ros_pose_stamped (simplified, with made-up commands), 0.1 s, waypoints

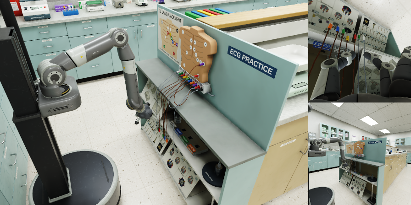R 604 41 568, 49 27 -83, -45 89 2, 22, tips 0 -23 176, 30 123 159, 0 22 178, -30 125 156. Base. Camera 135 -1157 1580, 32 77 -56, 92 -39 -2
pose: {position: {x: 0.6042, y: 0.0410, z: 0.5678}, orientation: {x: -0.216, y: 0.931, z: 0.078, w: 0.283}}
gripper: {position: 0.0217}
thumb: {thumb_x: 0.0000, thumb_y: -0.0233, thumb_z: 0.1759}
index: {index_x: 0.0303, index_y: 0.1228, index_z: 0.1587}
middle: {middle_x: 0.0000, middle_y: 0.0217, middle_z: 0.1781}
ring: {ring_x: -0.0303, ring_y: 0.1253, ring_z: 0.1565}
base: {forward: 0.0000, left: 0.0000, turn_left: 0.000}

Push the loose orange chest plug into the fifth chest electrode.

pose: {position: {x: 0.6102, y: 0.0374, z: 0.5435}, orientation: {x: -0.242, y: 0.930, z: 0.071, w: 0.267}}
gripper: {position: 0.0228}
thumb: {thumb_x: 0.0000, thumb_y: -0.0232, thumb_z: 0.1760}
index: {index_x: 0.0303, index_y: 0.1253, index_z: 0.1564}
middle: {middle_x: 0.0000, middle_y: 0.0214, middle_z: 0.1785}
ring: {ring_x: -0.0303, ring_y: 0.1252, ring_z: 0.1566}
base: {forward: 0.0002, left: 0.0000, turn_left: 0.000}
